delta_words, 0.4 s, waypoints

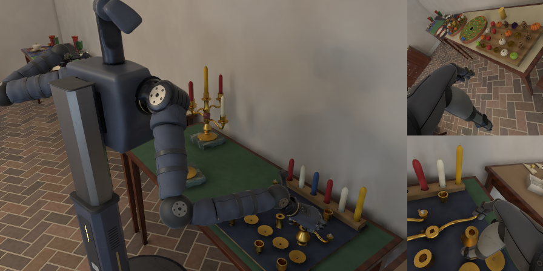R 327 789 874, 8 91 40, 98 0 -19, 71, tips 15 4 124, 24 90 126, 6 89 125, -10 40 66, -21 39 60. L -642 506 1567, 0 100 0, 19 0 -98, 96, tips 15 12 123, 21 -106 124, 4 -106 125, -13 -107 122, -28 -104 102. Camera 889, -1 45 89, 100 3 0

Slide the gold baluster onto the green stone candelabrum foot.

R right 1 down 35 tipaway 0 close 11t500505500i500494500m500493500l500500500 L right 0 tipaway 0
